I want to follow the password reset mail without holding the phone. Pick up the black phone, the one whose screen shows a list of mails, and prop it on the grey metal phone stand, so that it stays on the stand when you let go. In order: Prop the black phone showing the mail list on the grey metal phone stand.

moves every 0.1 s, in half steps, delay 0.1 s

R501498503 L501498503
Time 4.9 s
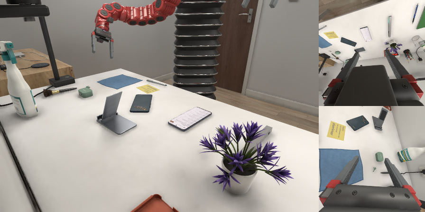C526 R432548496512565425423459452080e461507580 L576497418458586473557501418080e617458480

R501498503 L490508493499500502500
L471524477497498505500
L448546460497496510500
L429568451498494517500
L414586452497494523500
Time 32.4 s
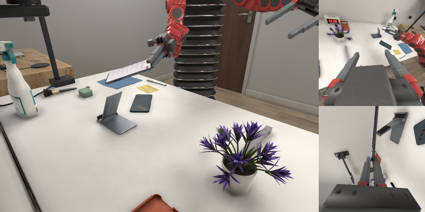C526 R492539413457532415534592517008e518543513 L590512408415549481460464585080e647487470

R452488494485536468500
R452490494485538468500
R452492494484538470500
R453490492481538470500
R454488490480538472500
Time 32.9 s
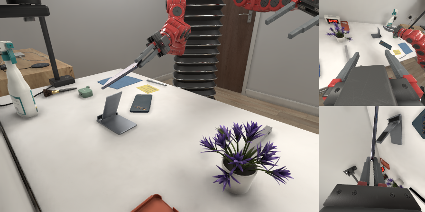C526 R483538411445536425556583498008e523540505 L590512408415549481460464585080e647487470

R454492488480538472500
R455494486480538474500
R457490483477538475500
R458492481477538475500
R462494478476538477500
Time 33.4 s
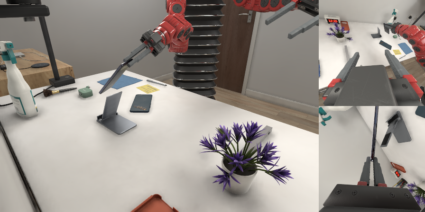C526 R474536408434538435567569472008e525534496 L590512408415549481460464585080e647487470

R462494474476538477500
R465500467479534480500
R469502455483528485500
R478504446488520489500
R489510443
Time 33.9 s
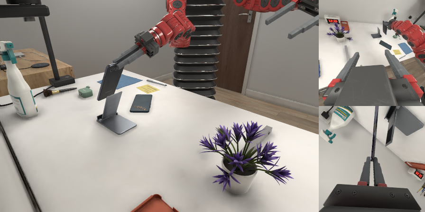C526 R466537402425539447566552446008e525527485 L590512408415549481460464585080e647487470

R497512452
R503506468
hold
hold
hold
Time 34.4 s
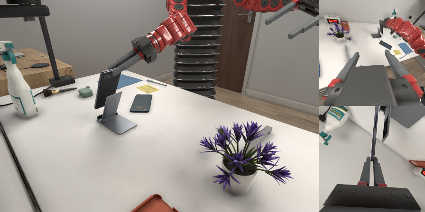C526 R465539393424540449565549441008e525520477 L590512408415549481460464585080e647487470

hold
R499498502
R502504501
R504508500
R504510500
R504510500
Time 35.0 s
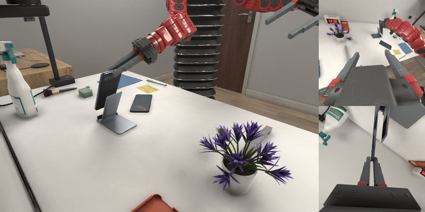C526 R466540393424540449565549441008e525520477 L590512408415549481460464585080e647487470

R504510500
R505512498
R505512498
R505510498
R505510498501498503500
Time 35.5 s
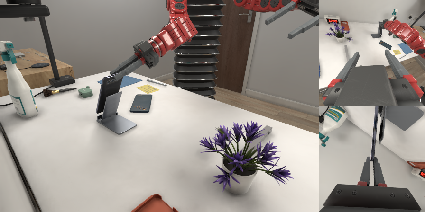C526 R466543393424540449565549441008e526520477 L590512408415549481460464585080e647487470

R505508498
R505510498
R504510500
R502510501
R500510504
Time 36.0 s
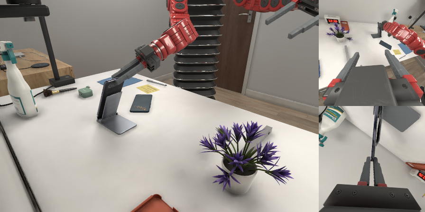C526 R468545392424540449565550442008e526521477 L590512408415549481460464585080e647487470

R497512505
R496512507
R494512508
R494510508
R494510508
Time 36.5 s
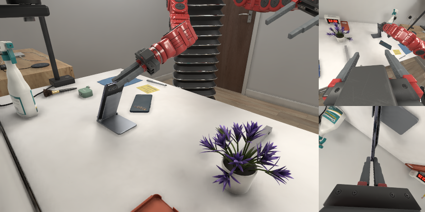C526 R467548392424540449565550442008e526522477 L590512408415549481460464585080e647487470

R494508508
hold
R499496502
hold
hold
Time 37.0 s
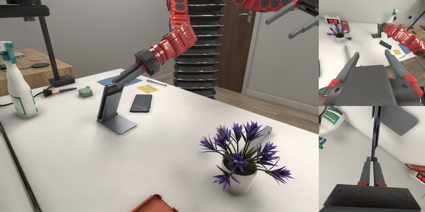C526 R467549393424539449565550442008e526523478 L591512408415549481460464585080e647487470

hold
hold
hold
R498498504498500499528
hold
hold
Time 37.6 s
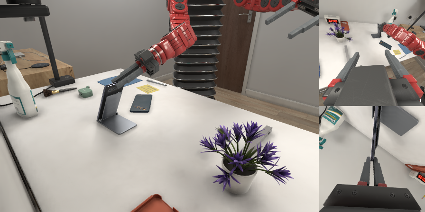C526 R467549392424540449565550442008e526523477 L590512408415549481460464585080e647487470

R501498503
hold
hold
R506494505
R519486516
R539476529
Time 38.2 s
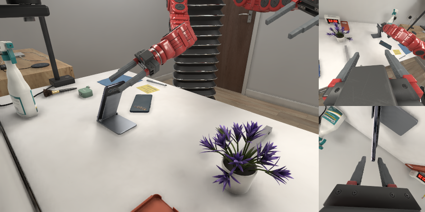C526 R467549393424540449565549442036e526523478 L591512408415549481460464585080e647487470

R561464544
R576456554
R586452561
R588452560
R579460558
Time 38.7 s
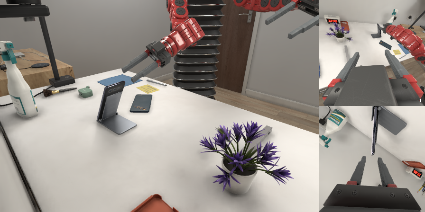C526 R478542400424540448565549442036e533527484 L590512408415549481461464585080e647487470

R565464544
R541476530
hold
R505494507502502501500
hold
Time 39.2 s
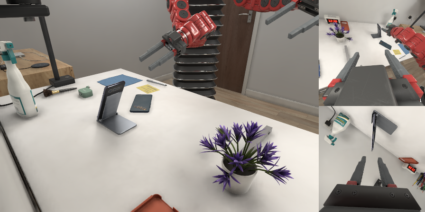C526 R490537408424540448565549442036e542529490 L591512408415549481461464585080e647487470

hold
hold
hold
hold
hold
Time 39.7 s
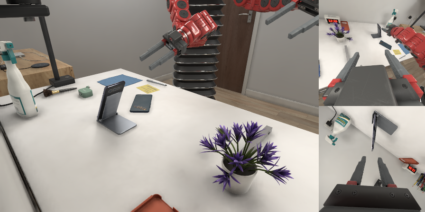C526 R490537408424540449565550442036e542528489 L591512408415549481460464585080e647487470

hold
hold
hold
hold
hold
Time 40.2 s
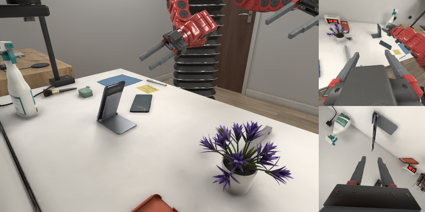C526 R490537408424540449565550442036e542528489 L591512408415549481460464585080e647487470

done
